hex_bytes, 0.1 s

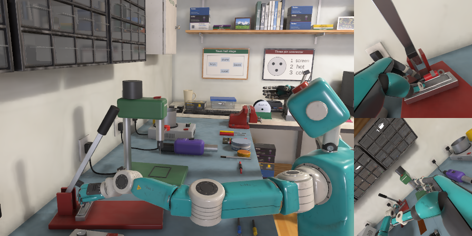R 339 114 992, -74 -11 -67, -67 11 73, 63, tips 10 -8 81, 14 69 82, 3 70 83, -8 70 80, -19 69 68. L -249 397 729, -41 79 45, 91 34 22, 3, tips 10 -19 82, 11 -36 83, 4 -29 44, -6 -27 40, -14 -27 36. Camera 455, 0 22 98, 100 -1 0

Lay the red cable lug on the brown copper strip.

7FF8057FD80080080000080080080080080080080080080080080080080080080081582E7DA80C83987EFEF800800800800800800800800800800800800800800800
